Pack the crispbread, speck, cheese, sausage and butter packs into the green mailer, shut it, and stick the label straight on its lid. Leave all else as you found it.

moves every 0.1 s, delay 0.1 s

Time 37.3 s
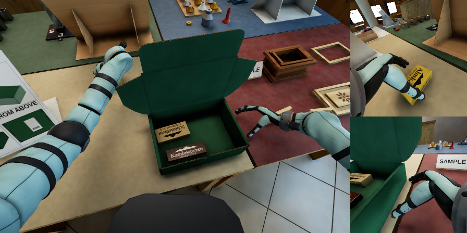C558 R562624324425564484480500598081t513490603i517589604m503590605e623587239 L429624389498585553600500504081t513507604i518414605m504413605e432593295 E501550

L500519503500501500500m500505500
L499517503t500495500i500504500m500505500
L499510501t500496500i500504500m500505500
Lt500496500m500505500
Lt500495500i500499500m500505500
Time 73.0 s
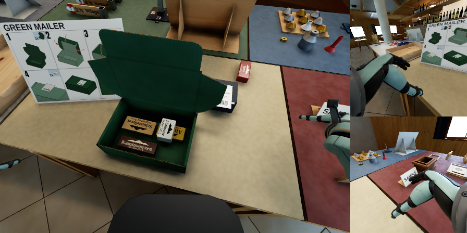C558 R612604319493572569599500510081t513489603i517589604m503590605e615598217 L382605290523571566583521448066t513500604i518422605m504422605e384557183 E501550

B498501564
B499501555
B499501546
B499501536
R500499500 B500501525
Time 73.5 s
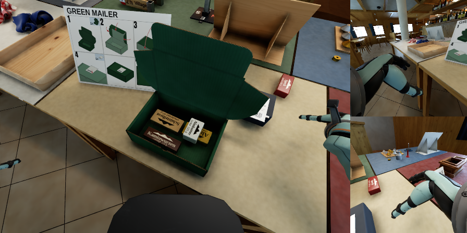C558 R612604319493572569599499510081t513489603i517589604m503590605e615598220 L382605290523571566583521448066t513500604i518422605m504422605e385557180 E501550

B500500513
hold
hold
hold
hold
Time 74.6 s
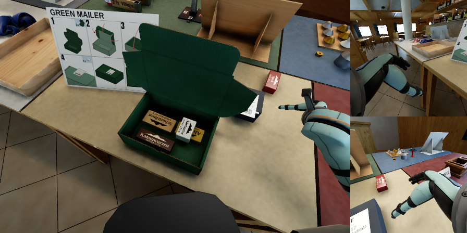C558 R591604341479572566595500531081t513489603i517589604m503590605e615598246 L372605263508571569592521467066t513500604i518422605m504422605e399557156 E488550

E372500
E380500
E404500
E438500
hold
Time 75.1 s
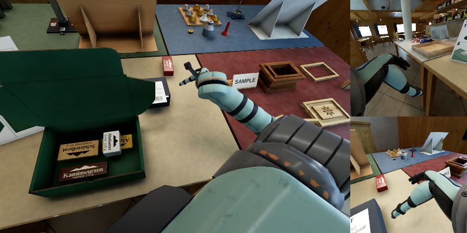C555 R516604373446572543562500579081t513489603i517589604m503590605e589599307 L377606187468571562595521524066t513500604i518422605m504422605e459557113 E455550

hold
hold
hold
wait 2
R497501504500502500500t500503501i500498501m500498500
R493505510500504499500t500506501i500495501m500495500
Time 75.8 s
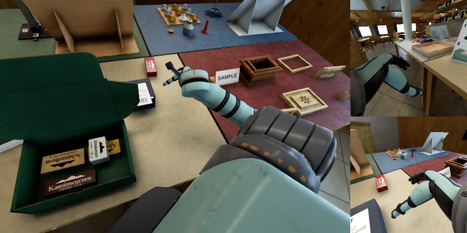C555 R510604374444572541558500581081t513489603i517589604m503590605e586599311 L379606182466571561594521528066t513500604i518422605m504422605e464557111 E452550

R487510520499507498500e468519506
R482514529498510498500t500502500i500498500m500499500e455522509
R477517534498512498500t500506501i500496500m500497500e452515516
R476517539499512498500t499500500i501500500m500498500e452507521
R477516542499512498500e450504519
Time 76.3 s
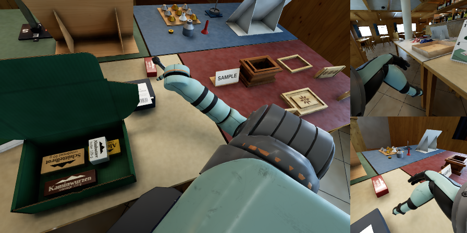C555 R501612389454575548571499570074t513497605i517582605m503585605e563607319 L379606182466572561594521528066t513500604i518422605m504422605e464557111 E452550

R478515542498512498500t500498500i500502500e447501517
R478514542497513498500e448493520
R477513542497514499500e449485523
R478512539498514499500e449479523
R480510534498513499500e451475520
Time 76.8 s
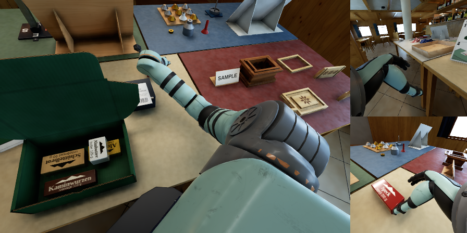C555 R490621410467579552585500553076t513495605i518584605m503584605e540604328 L379606182466572561594521528066t513500604i518422605m504422605e465557111 E452550

R485506523498510499500e462477515
R492502513499507500500
R497500505
R500499501500501500500
hold
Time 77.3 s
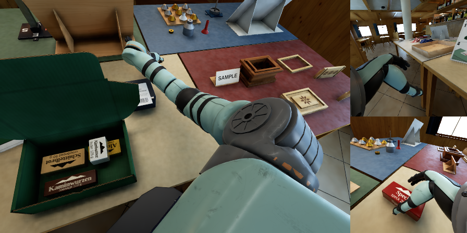C555 R484625421477581554592500538076t513495605i517584605m503584605e523594335 L380606182466572561594521528066t513500604i518422605m504422605e465557111 E452550

hold
R501506501t500502500i500498500m500497500
R501514502t500504500i500495500m500495500
R500517502m500495500
R500516502t500503500i500496500m500495500
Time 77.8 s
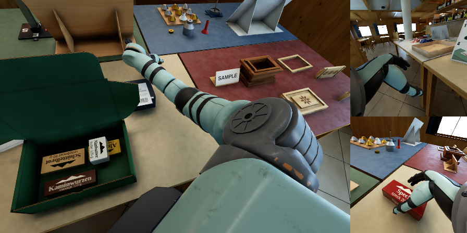C555 R484628422478581554592500538072t513497605i517581606m503581605e522594335 L379606182466572561594521528066t513500604i518422605m504422605e465557111 E452550

R501509501t500503500i500496500m500495500
R501502500t500503500i500496500m500495500
Ri500496500m500495500
Rt500503500i500496500m500495500
Ri500496500m500495500
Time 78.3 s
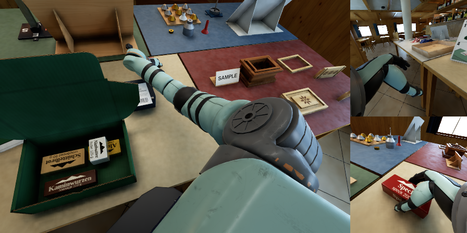C555 R483633423478581554592500538059t513502605i517574605m503573605e521593335 L379606182466572561594521528066t513500604i518422605m504422605e465557111 E452550

Rt500503500i500496500m500495500
Ri500501500m500495500
Rt500503500m500495500
Rm500501500
Rt500502500m500501500
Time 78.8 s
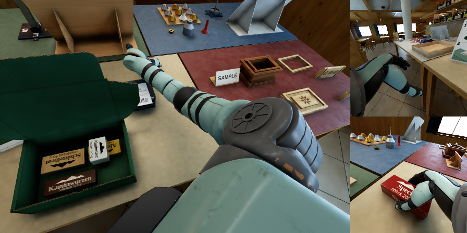C555 R484633423478581554592500538052t513505605i517573606m503568605e521593335 L379606182466572561594521528066t513500604i518422605m504422605e465557111 E452550

Rt500503500
hold
Rt500499500
R501497500t500507499i500495500m500497499
R502492499t501517498i500489499m500493498
R502486497500499500500t501524496i500484499m500491498
R504480489500494501500
